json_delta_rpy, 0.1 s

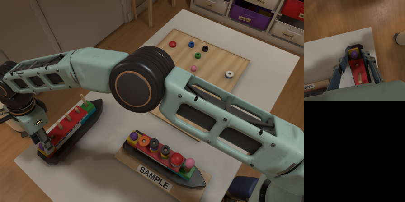R 686 236 101, -1 19 -98, 100 5 0, 52. Base. Camera 218 230 767, 35 -42 -83, -79 -61 -2

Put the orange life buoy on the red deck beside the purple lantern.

{"arm": {"position": {"x": 0.1, "y": 0.0, "z": 2.1}}}
